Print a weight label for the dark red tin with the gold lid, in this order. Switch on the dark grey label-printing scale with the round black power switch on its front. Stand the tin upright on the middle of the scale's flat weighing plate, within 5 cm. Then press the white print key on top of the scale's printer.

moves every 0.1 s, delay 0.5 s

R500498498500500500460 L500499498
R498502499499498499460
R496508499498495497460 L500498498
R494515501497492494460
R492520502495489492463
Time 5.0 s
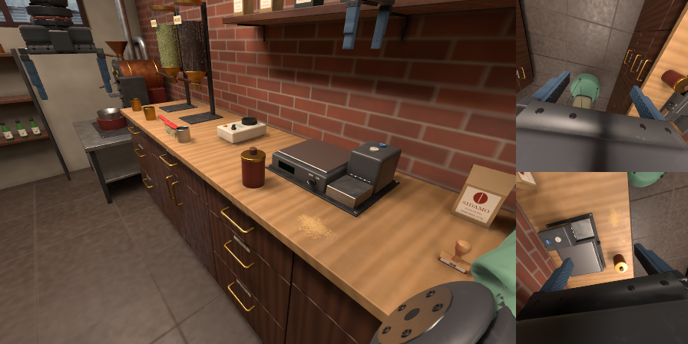C529 R558506401500600500424500435110e639473305 L399529387500600500576500565110e364492266

R490524502494486491500
R489528503494485490500e481497531
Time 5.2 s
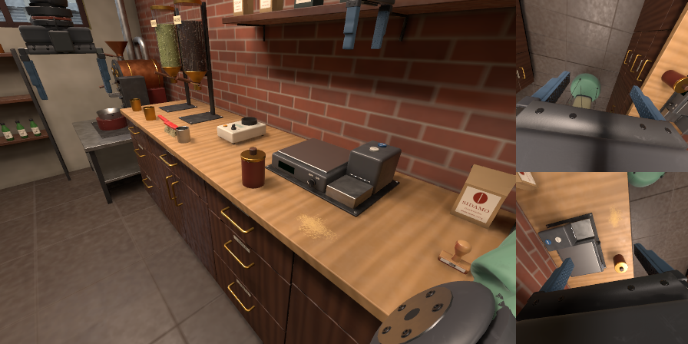C529 R558506401500600499424500435102e639473305 L399529387500600500576500565110e364492265

R489527503494485490500e479496531
R489527503493485490500e478497532
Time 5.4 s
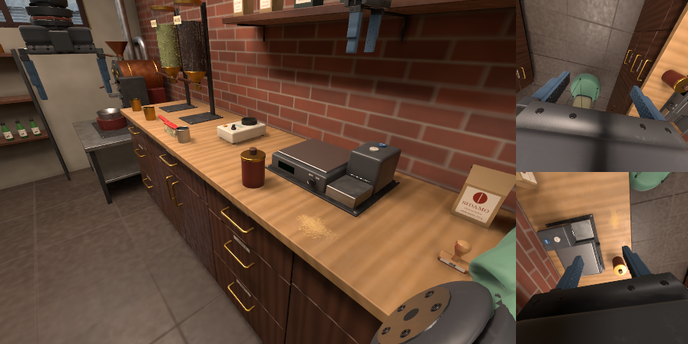C529 R557509401503600498427501432061e639473307 L399529387500600500576500565110e364492266

R489527503493484490500e478499533
R489528504494484490500e476499533
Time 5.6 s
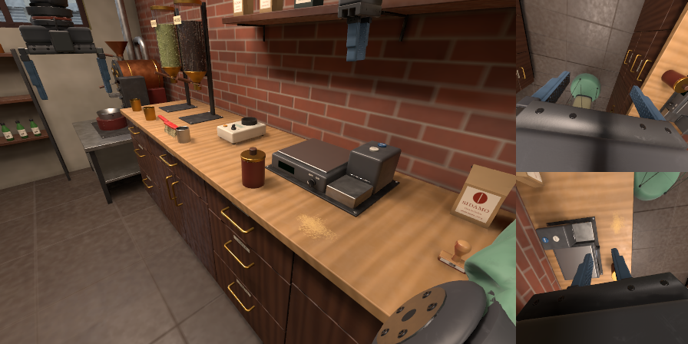C529 R555514402510599494433502426034e637473311 L399529387500600500576500565110e364492266

R489527504494485491500e475498532
R489526504493485490500
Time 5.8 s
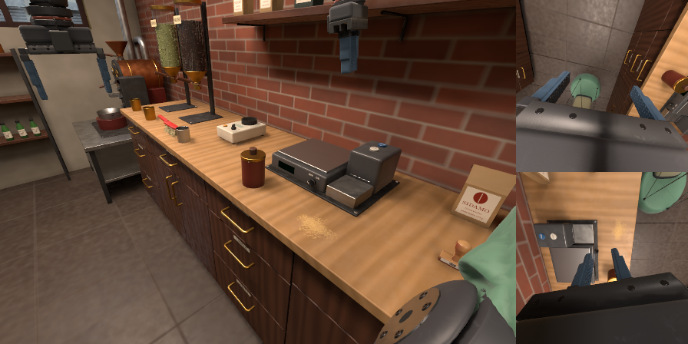C529 R553520403518598491442503419034e634472315 L399529387500600500576500565110e364492265

R489526504493485490500
R489527505494485490500
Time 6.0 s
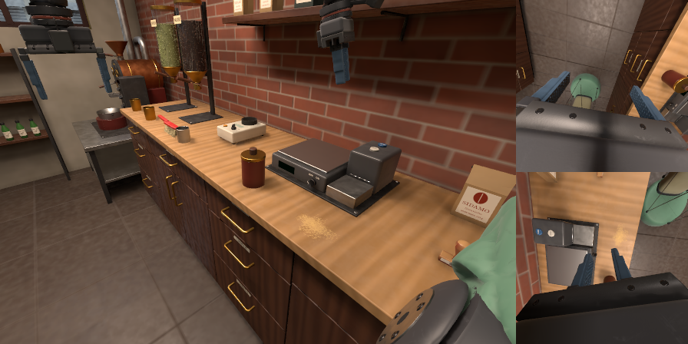C529 R551526404526596489452503412034e630471321 L399529387500600500576500565110e364492265

R489527505494484490500
R489526505494484490500
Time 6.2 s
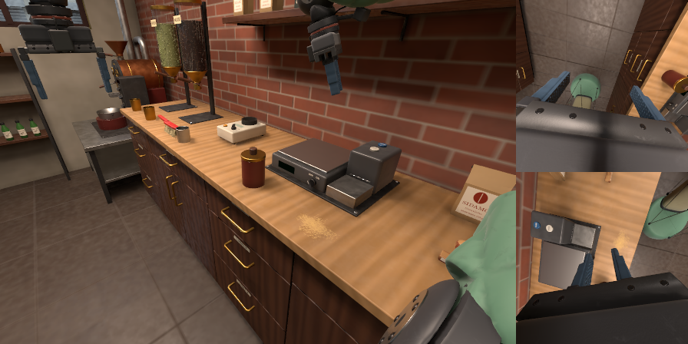C529 R549531405532594488460502408034e626471326 L399529387500600500576500565110e364491265

R489527505493484490500
R488526505494485491500
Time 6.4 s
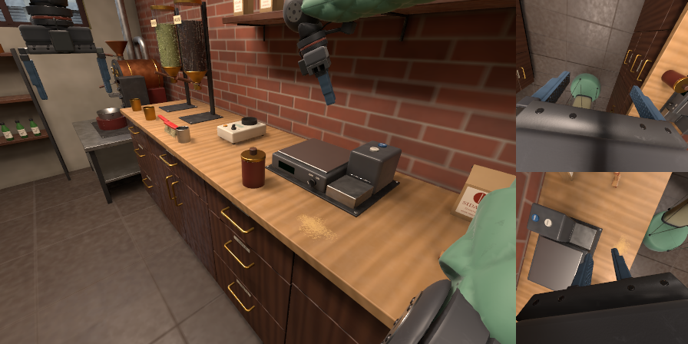C529 R546538406543590487473499404034e621470331 L399529387500600500576500565110e364492265

R488526505494485491500
R488527506494484490500e460501528
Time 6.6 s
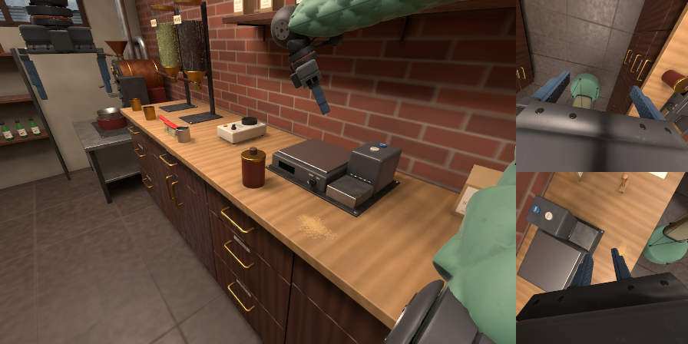C529 R544544408550586488484496401034e617470337 L399529387500600500576500565110e364491265

R488527507493484490500
R488526506494485490500
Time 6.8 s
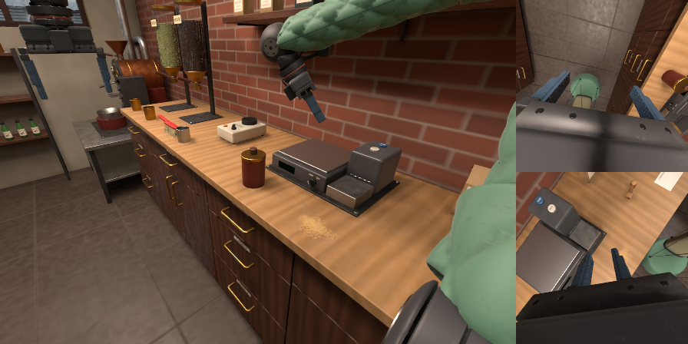C529 R542550409558581491495492400034e611470341 L399529387500600500576500565110e364491265

R488526506494485490500
R488526506494484490500
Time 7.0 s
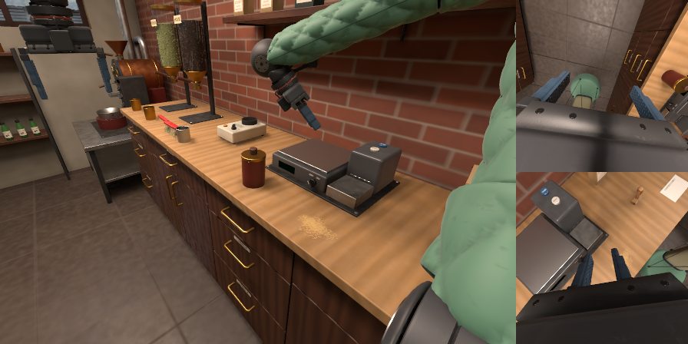C529 R539556411564576494505487401034e606470346 L399529387500600500576500565110e365491265

R488527507493484490500
R488527508493484490500
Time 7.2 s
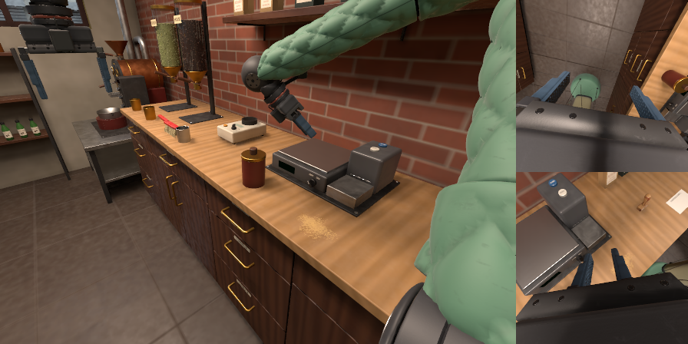C529 R537562412571571498516482403034e599470351 L399529386500600500576500565110e365491265

R489528508494485490500
R491531508494485490500e473526530
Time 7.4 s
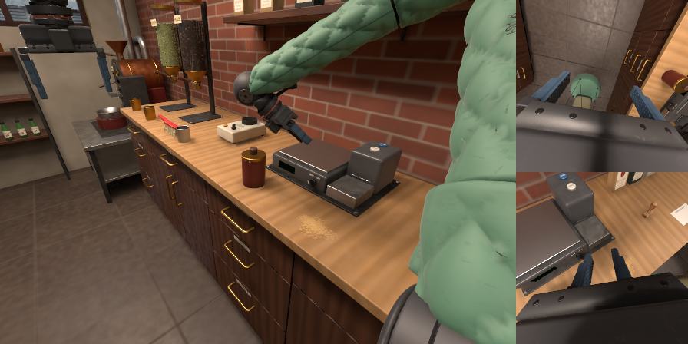C529 R534568414575566502524476406034e592470355 L399529386500600500576500565110e365491265

R495534510494484491500e481533532
R500539513493484491500e477531530
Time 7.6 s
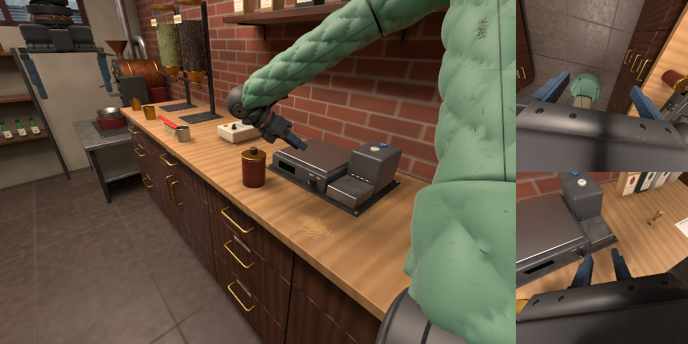C529 R532574415580560509533469411034e585471359 L399529386500600500576500565110e365491265

R506541514494486491500e473526525
R513543514496489493500e478527523
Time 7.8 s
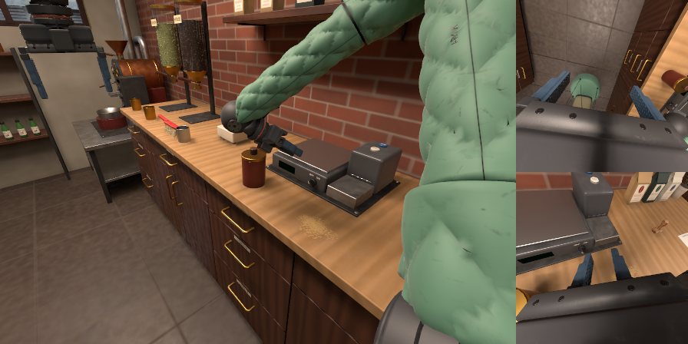C529 R529580418583554515540461417034e578473364 L399529386500600500576500565110e365491265

R517534511498493496500
R518524508
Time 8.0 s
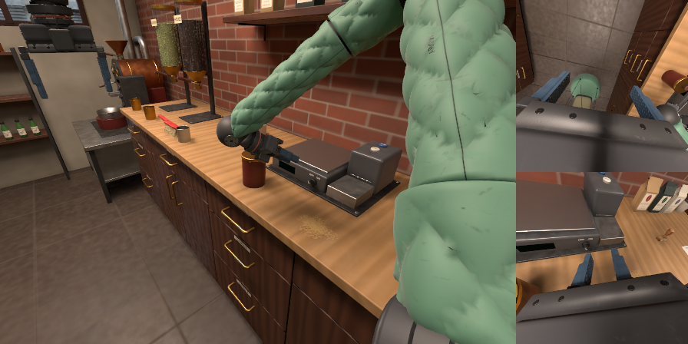C529 R528587420585549521546455423034e572476369 L399529386500600500576500565110e365491265

R513512504
R506503500
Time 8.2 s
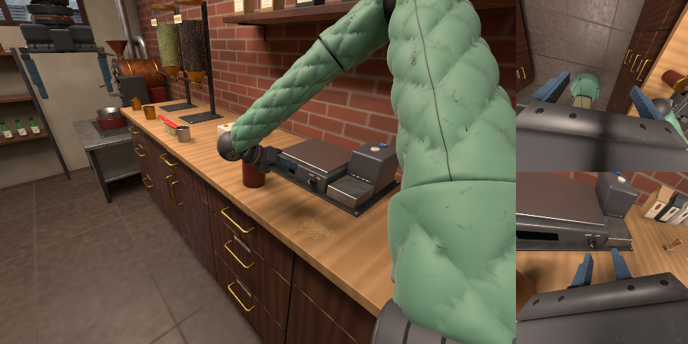C529 R528593422585546527550449429034e569482374 L400529386500600500576500565110e365491265

hold
hold
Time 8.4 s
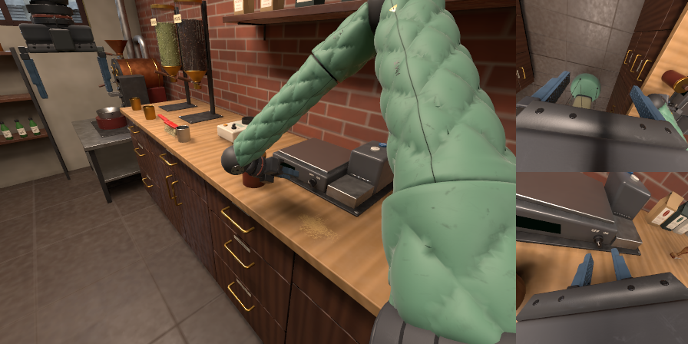C529 R531605426585541533552443436034e566486377 L400529386500600500576500565110e365491265

R499498499
hold
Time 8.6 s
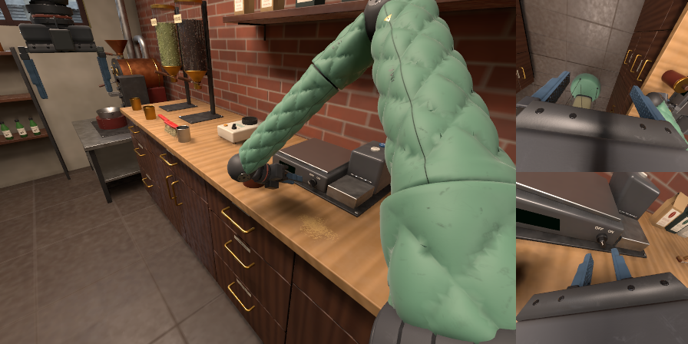C529 R535610428585541534553443437034e566489379 L400529386500600500576500565110e365491264

hold
R501496498
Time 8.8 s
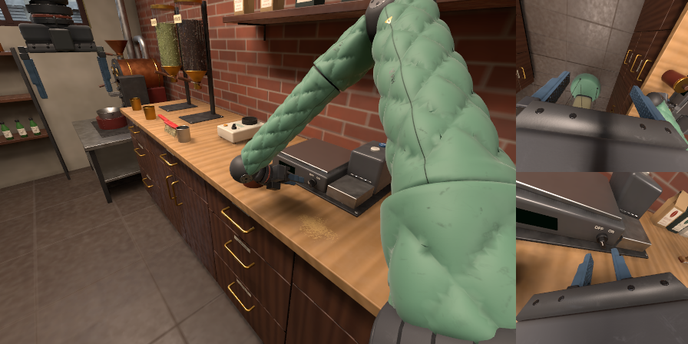C529 R535610428585541534553443437034e566490380 L400529386500600500576500565110e365491264

hold
hold
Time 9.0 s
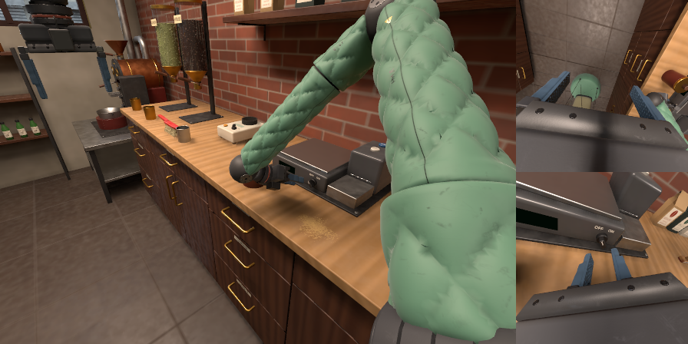C529 R535610428585541534553443437034e566490380 L399529386500600500576500565110e365491264

hold
hold
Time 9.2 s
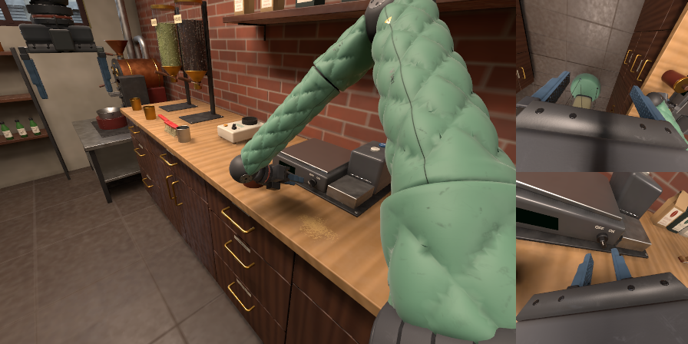C529 R535610428585541534553443437034e566490380 L399529386500600500576500565110e365491265

R508502502
R517505505
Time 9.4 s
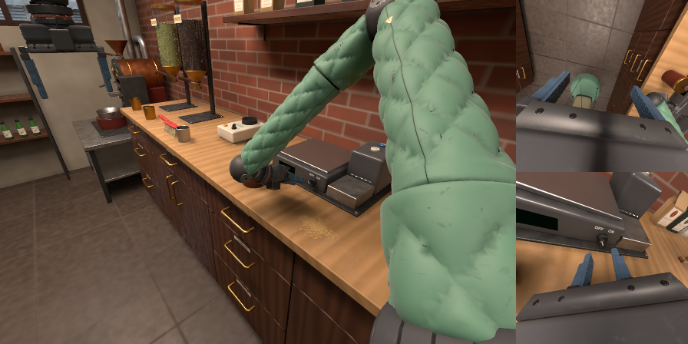C529 R535610428585541534553443437034e567490380 L400529386500600500576500565110e365491264

R523507506499499500500
R523508506
R519507506
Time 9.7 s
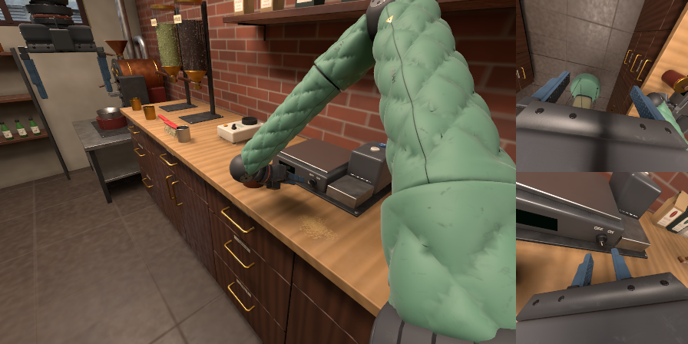C529 R535610428585541534553443437034e567490380 L399529386500600500576500565110e365491265

R514505505
R508501502
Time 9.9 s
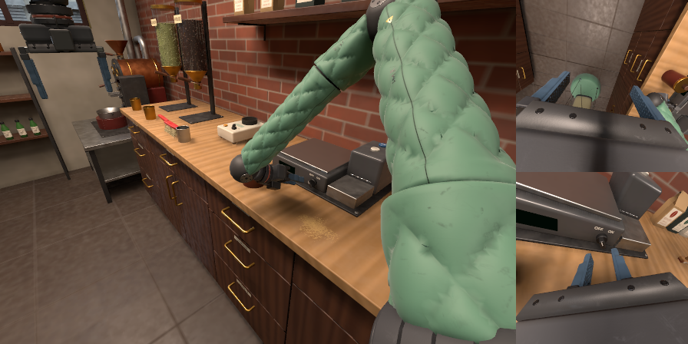C529 R535610428585541534553443437034e567490380 L399529386500600500576500565110e365491265

hold
R500498498
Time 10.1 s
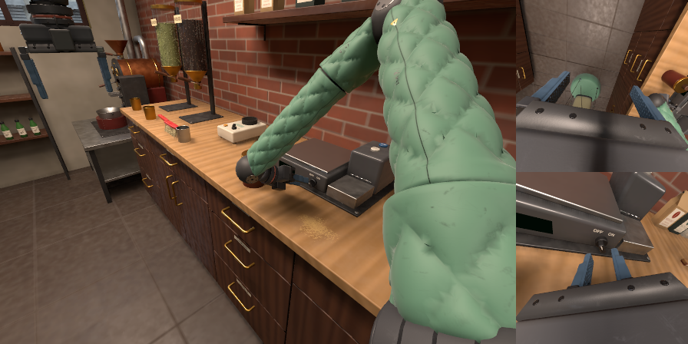C529 R540611429585541534553443437034e571491380 L400529386500600500576500565110e365491265

R500498498501500500466
hold
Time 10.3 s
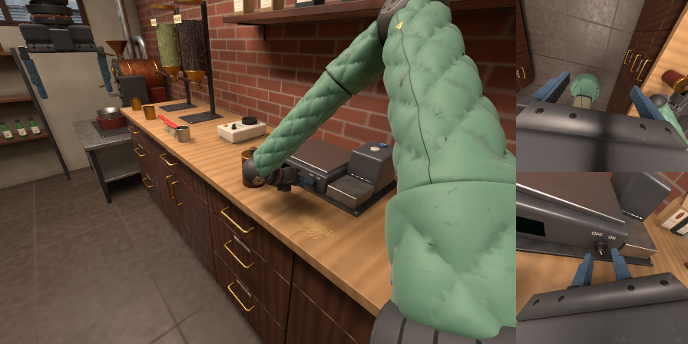C529 R545614431584541534554442438034e573493380 L399529386500600500576500565110e365491264

hold
hold
